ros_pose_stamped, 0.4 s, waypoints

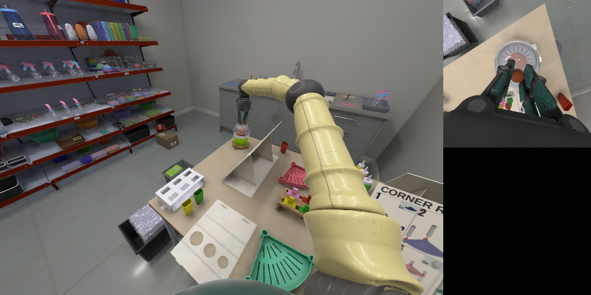R 968 -527 202, 1 0 -100, -23 -97 0, 20. Base. Camera 132 -34 656, 76 -30 -58, -37 -93 0
pose: {position: {x: 0.9685, y: -0.5272, z: 0.2019}, orientation: {x: 0.993, y: -0.117, z: 0.003, w: 0.000}}
gripper: {position: 0.0201}
base: {forward: 0.0000, left: 0.0000, turn_left: 0.000}

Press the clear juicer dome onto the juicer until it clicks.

pose: {position: {x: 0.9651, y: -0.5270, z: 0.1939}, orientation: {x: 0.993, y: -0.117, z: 0.003, w: 0.000}}
gripper: {position: 0.0000}
base: {forward: 0.0001, left: 0.0000, turn_left: 0.000}
